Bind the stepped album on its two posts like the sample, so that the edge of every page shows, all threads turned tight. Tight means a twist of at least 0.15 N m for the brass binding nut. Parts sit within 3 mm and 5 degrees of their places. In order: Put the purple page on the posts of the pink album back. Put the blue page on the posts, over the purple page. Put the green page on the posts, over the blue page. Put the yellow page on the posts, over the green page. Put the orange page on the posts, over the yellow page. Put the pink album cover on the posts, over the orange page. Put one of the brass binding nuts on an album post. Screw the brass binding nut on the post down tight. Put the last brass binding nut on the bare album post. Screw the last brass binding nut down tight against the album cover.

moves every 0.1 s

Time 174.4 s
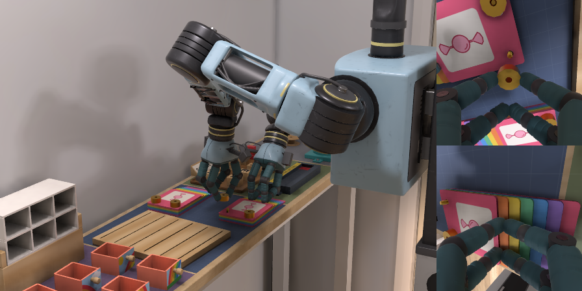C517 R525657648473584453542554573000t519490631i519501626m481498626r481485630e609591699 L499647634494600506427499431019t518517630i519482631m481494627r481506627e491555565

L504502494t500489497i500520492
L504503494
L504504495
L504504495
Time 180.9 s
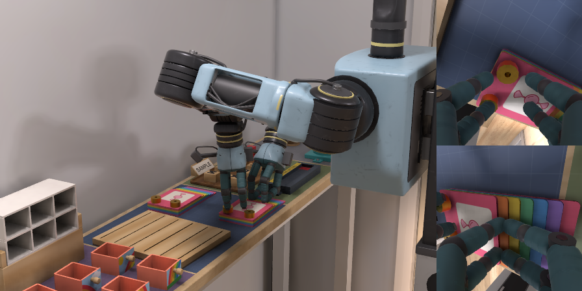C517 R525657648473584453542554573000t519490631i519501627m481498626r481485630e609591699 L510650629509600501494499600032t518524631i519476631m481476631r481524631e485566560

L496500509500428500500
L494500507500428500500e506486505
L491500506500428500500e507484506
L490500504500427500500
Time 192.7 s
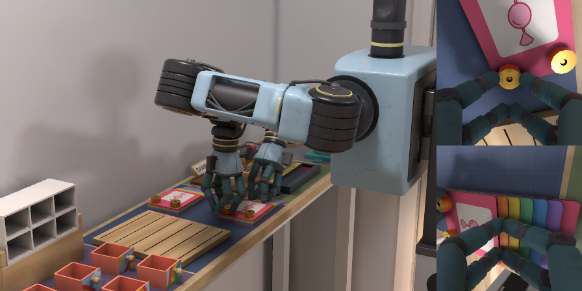C517 R525657648473584453542554573000t519490631i519501627m481498626r481485630e609591699 L502653625494600494565500424019t518517630i519483631m481494627r481506627e485570560

L497500508500563500500
L499501507500551500500t500492497i500515494m500504498r500496498
L500501504500531500500t500497499i500505498m500501499r500499499
Lt500501500i500499500m500499500r500501500
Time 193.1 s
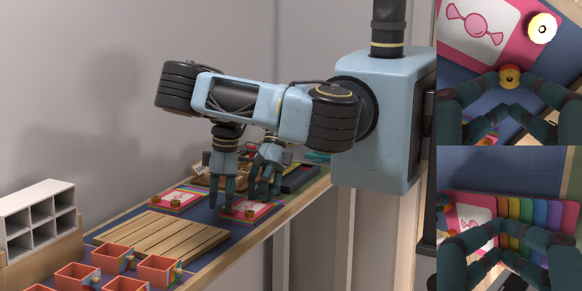C517 R525657648473584453542554573000t519490631i519501627m481498626r481485630e609591699 L501653628492600500496500400019t518518630i519483631m481494627r481507627e485570560

L500500500500502500500t500503500i500497500m500497500r500503500
L500500499500496500500t500505500i500495500m500495500r500505500
L500496497500483500500t500507500i500494499m500489502r500511502
L500492495500469501500t500504500m500488503r500512503
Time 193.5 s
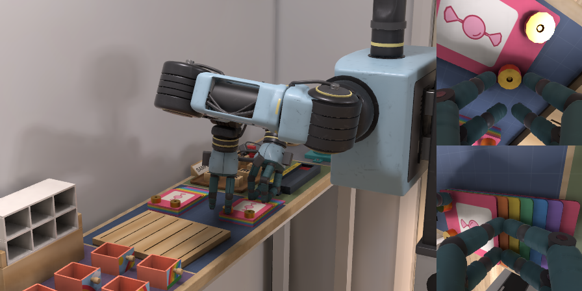C517 R525657648473584453542554573000t519490631i519501626m481498626r481485630e609591699 L501652628492600500499499400029t518523631i519478631m481488627r481512627e485570560

L501490493500451501500t500501500i500498500m500489503r500511503e501492500
L503491491500439501500r500507502e501492500
L505494491500431500500m500495501r500504501e501493500
L507497492500428500500m500497501r500503501e501496501
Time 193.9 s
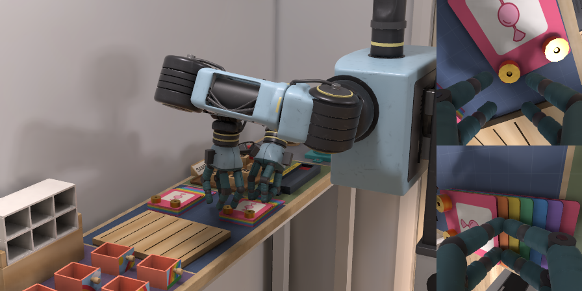C517 R525657648473584453542554573000t519490631i519501626m481498626r481485630e609591699 L502649625493600495560500420033t518524631i519476631m481478630r481522630e485568560

L508499494500428500500e501497501
L509500495500428500500
L510500497500428501500
L511500500500427501500
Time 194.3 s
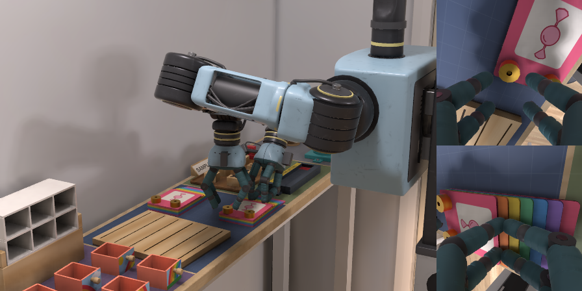C517 R525657648473584453542554573000t519490631i519501626m481498626r481485630e609591699 L504649624499600491599500483033t518524631i519476631m481476631r481524631e485567560

L510500502500427500500
L509501504500427500500e501495500
L508501506500428500500e502493501
L506500507500428500500
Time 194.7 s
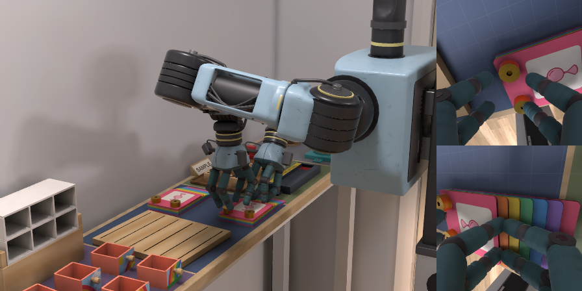C517 R525657648473584453542554573000t519490631i519501627m481498626r481485630e609591699 L508649625506600493576500565033t518524631i519476631m481476631r481524631e485566560

L504500509500428501500
L502500509500427500500
L500500510500427500500
L498499510500427500500e505488504
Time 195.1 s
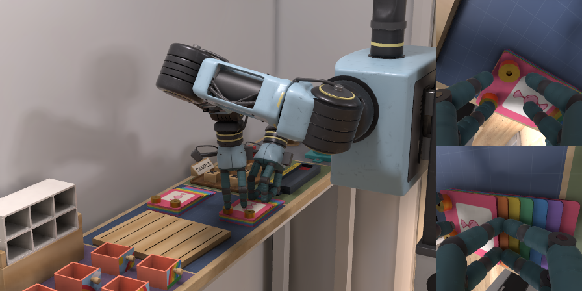C517 R525657648473584453542554573000t519490631i519501626m481498626r481485630e609591699 L509649628508600501489500599033t518524631i519476631m481476631r481524631e486563561

L496500509500428500500e507485506
L494500508500428501500
L492500506500428501500
L490500504500427501500
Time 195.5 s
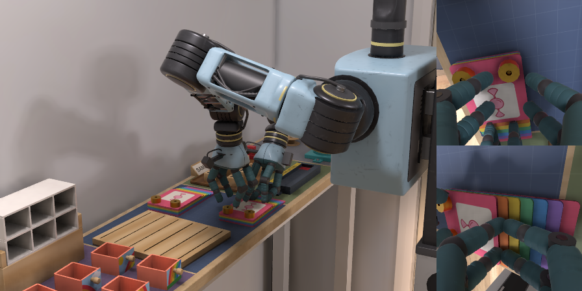C517 R525657648473584453542554573000t519490631i519501626m481498626r481485630e609591699 L508649632504600507417500556033t518524631i519476631m481476631r481524631e489558563

L490500502501427500500
L489500500501427500500
L490503498500428500500
L490506496500429500500
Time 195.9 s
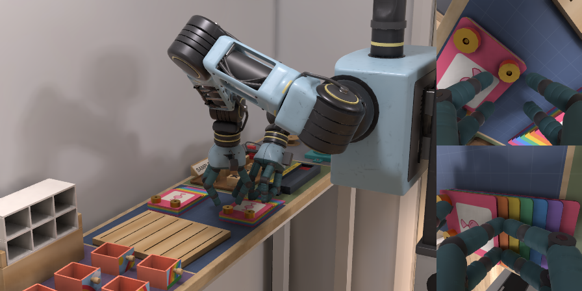C517 R525657648473584453542554573000t519490631i519501627m481498626r481485630e609591699 L504650632498600508404500473033t518524631i519476631m481476631r481524631e493552565

L492509495500437501500
L494510494500449501500
L497507496500468500500
L498504497500484500500
